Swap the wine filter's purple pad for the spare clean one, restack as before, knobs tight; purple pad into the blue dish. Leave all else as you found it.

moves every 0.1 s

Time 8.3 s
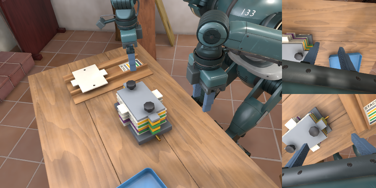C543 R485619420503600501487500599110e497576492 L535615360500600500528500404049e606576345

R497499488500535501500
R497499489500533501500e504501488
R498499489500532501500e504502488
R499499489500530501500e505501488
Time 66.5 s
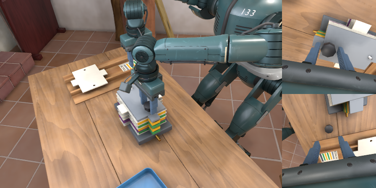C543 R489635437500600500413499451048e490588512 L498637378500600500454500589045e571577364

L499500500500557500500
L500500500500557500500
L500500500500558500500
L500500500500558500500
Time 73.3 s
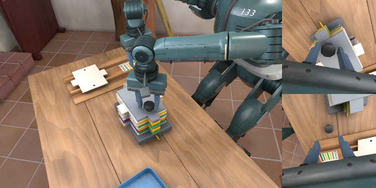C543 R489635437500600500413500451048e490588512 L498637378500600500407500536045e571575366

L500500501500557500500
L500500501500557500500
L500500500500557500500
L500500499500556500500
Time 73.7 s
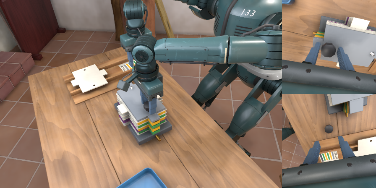C543 R489635437500600500413499451048e490588512 L498637378500600500463500593045e571577364

L500500500500557499500
L500500500500557499500
L500500500500557500500e500504498
L500500500501557500500
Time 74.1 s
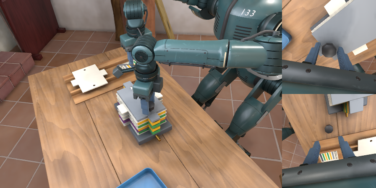C543 R489635437500600500413500451048e490588512 L498637378500600500543500590045e571580363

L500500500500551500500
L500500500500542500500
L500500500500528500500
L500500500
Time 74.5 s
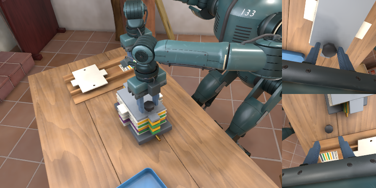C543 R489635437500600500413500451048e490588512 L498637378500600500582500557045e571582362

L500500500500503500500
hold
L500500500500500500460
L500500500500499500460
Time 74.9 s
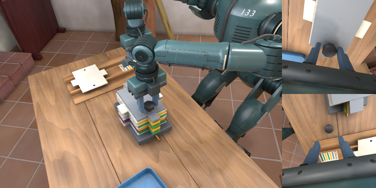C543 R489635437500600500413499451048e490588512 L498637378500600500583500556043e571582362

L500500500500499500460
L499500499500500500464
hold
hold
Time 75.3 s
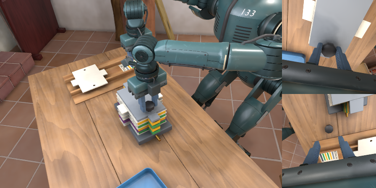C543 R489635437500600500413499451048e490588512 L498637378500600500583500556035e571582362

L499500499500493500500
L499500499500481500500
L499500499500466500500
L499500499500453500500e500493503
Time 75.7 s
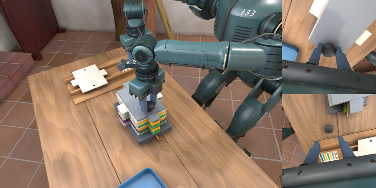C543 R489635437500600500413499451048e490588512 L498637378500600500559500580035e571582362

L499500500500445500500
L499500500500443500500
L500500500500443500500
L500500500499444501500
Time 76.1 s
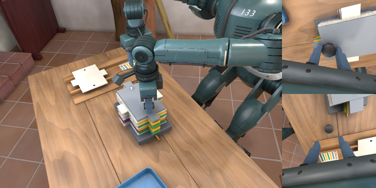C543 R489635437500600500413500451048e490588512 L498637378500600500482500598035e571579363

L500500500499444500500
L500500500500443500500e500490505
L499500500500443500500
L500500500500443501500
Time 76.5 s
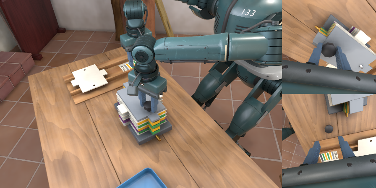C543 R489635437500600500413499451048e490588512 L498637378501600500416501554035e571575365

L499500500500443501500
L499499501500443500500
L499498501500443500500
L499498501500443501500
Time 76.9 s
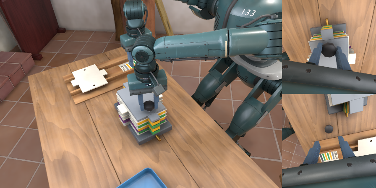C543 R489635437500600500413500451048e490588512 L498636378501600500403501475035e571573367

L499498500500443501500e500489507
L499498500500443501500
L498499500500448501500
L498499500500458501500
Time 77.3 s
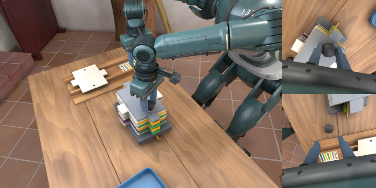C543 R489635437500600500413499451048e490588512 L498636378500600500448500415035e571568370

L498500500500473500500
L498500500500488500500
hold
hold
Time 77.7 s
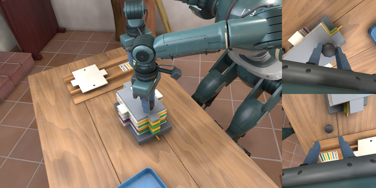C543 R489635437500600500413499451048e490588512 L498636378501600501463501407035e571568371

L498494500499500501500
L499488499499501501500
L501482495500504501500
L505483489500508500500
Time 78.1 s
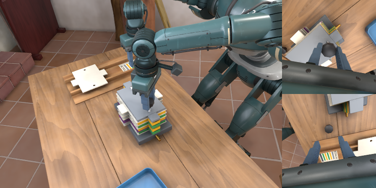C543 R489635437500600500413500451048e490588512 L499631377500600500460500408035e572566371

L510488479500514500500
L515495470500521500500
L520500462500527500500
L522504458500530499500
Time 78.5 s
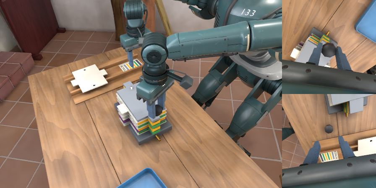C543 R489635437500600500413500451048e490588512 L506629364500600500433500426035e578566364

L522513459500528499500e522518472
L518525464500525500500
L513538475500517500500
L507545488500509500500
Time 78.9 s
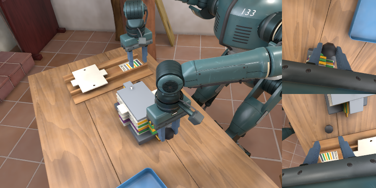C543 R489635437500600500413499451048e490588512 L512639351500600500415500448035e586574354

L503549496500504500500
L501549499
L500542500e495523495
L499533501e497521496
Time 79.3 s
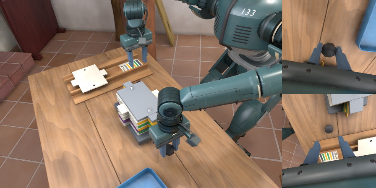C543 R489635437500600500413500451048e490588512 L513660350500600500413500451035e584584351

L500522501
L500514500
L500506500
hold
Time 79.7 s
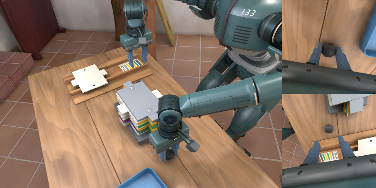C543 R489635437500600500413499451048e490588512 L513665350500600500413500451035e584588351

hold
L500501500500500500513
hold
hold
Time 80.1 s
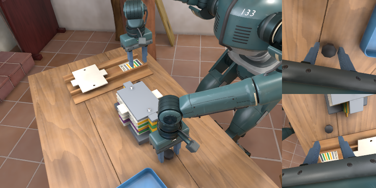C543 R489635437500600500413500451048e490588512 L513665350500600500413500451048e584588351

hold
L500496500
L500490500
L500478500
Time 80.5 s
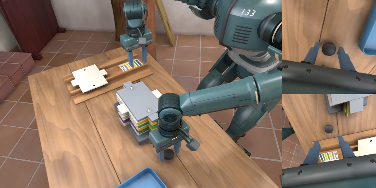C543 R489635437500600500413500451048e490588512 L513664350500600500413500451048e584587351

L500464500
L499452500
L499447501
R499501497 L494452510
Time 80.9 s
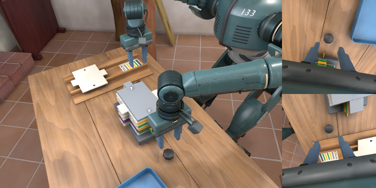C543 R489635437500600500413500451048e490588512 L512643351500600500413500451048e586580352

R497501491 L488463526
R492502481 L482480537500500499497
R486503470 L480495541
R483504461500501500497 L482504536500500500500
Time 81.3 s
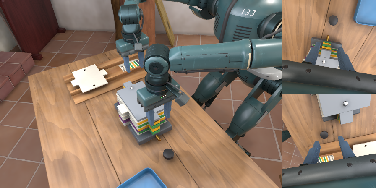C543 R485636428500600500413500451048e491589505 L505636366501600500413501451045e580575358

R482504458 L488505526
R485503464500500501500 L493502515
R490503475
R494501486
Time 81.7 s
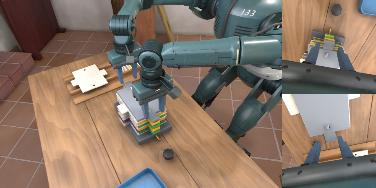C543 R480638415500600500413500451045e495590489 L502636371500600500413500451045e576575361

hold
R499500499
hold
hold
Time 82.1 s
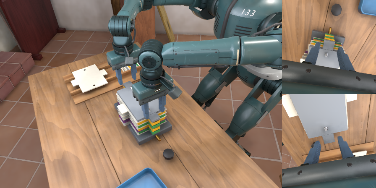C543 R479638414500600500413500451045e495590487 L502636371500600500413500451045e576575361

R500504500 L500505500
R500510500 L500511500
R499520501 L500521501
R499527501 L500528501
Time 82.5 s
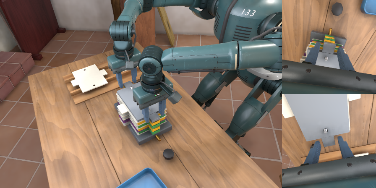C543 R479644414499600500413500451045e495592488 L502643371500600500413500451045e575577360

R500530501 L500531501
R500528500 L499529500e496509500
R500522500 L499522500
R500515500 L500514501
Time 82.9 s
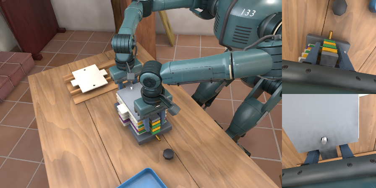C543 R479654414500600500413500451045e494598488 L502653371500600500413500451045e574581360

L501507500
L500502500
R500500500
R500500500500500500460 L500499500500500500460
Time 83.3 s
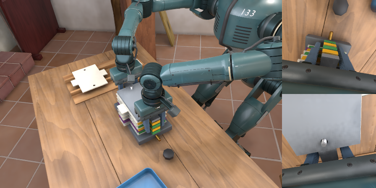C543 R479655414499600500413500451045e494598488 L502654371500600500413500451045e573582360

R500500500500500500460 L500499500500500500460
R500500500500500500461 L500500500500500500460
L500500500500500500467
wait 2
R500499500 L500499500
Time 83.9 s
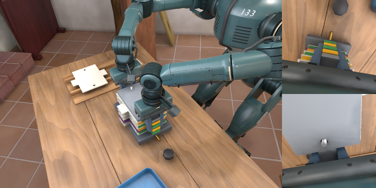C543 R479655414500600500413500451031e494598488 L502654371500600500413500451031e573582360

R500493500 L500494500
R500485500 L500486500
R500473500 L500473500
R500464500 L500464500
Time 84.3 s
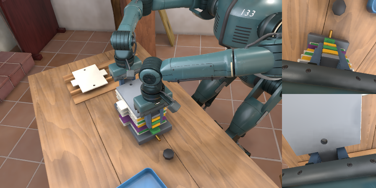C543 R479650414500600500413500451031e494596488 L502650371500600500413500451031e574580360

R501459500 L500460500
R501460500 L500461500
R504462499 L503462499
R509467498 L509467498
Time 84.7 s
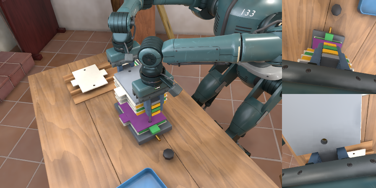C543 R480633414499600500413500451031e495589487 L503632371500600500413500451031e576573361

R521477494e505486497 L521477494
R534489490e505489495 L533489490
R544496486 L543496486
R548498485 L548497485
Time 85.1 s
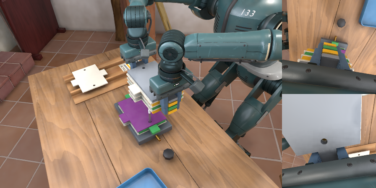C543 R492629410499600500413500452031e498584485 L515629367500600500413500451031e588570355

R550498486 L550497485
R550499486 L550498486
R549501486 L549500485
R548505486 L549504485e548509486
